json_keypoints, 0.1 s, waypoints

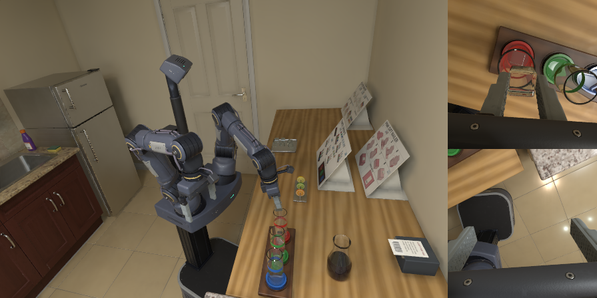R 402 -367 433, 0 0 -100, 0 -100 0, 110. L 506 -39 237, 18 12 -98, 53 -85 0, 31. Base. Camera 908 -803 991, -57 67 -48, 80 59 -13
{"right": {"points": [401.8, -366.8, 552.5, 402.4, -301.6, 432.6, 402.5, -431.6, 432.4]}, "left": {"points": [484.7, -52.9, 354.8, 519.7, -60.7, 237.4, 492.5, -17.4, 237.6]}, "base": [0.0, 0.0, 0.000]}

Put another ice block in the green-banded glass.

{"right": {"points": [402.0, -366.8, 552.4, 402.4, -301.7, 432.5, 402.5, -431.7, 432.4]}, "left": {"points": [520.9, -140.5, 335.2, 552.8, -152.9, 217.9, 536.1, -110.0, 217.9]}, "base": [0.0, -0.3, 0.000]}
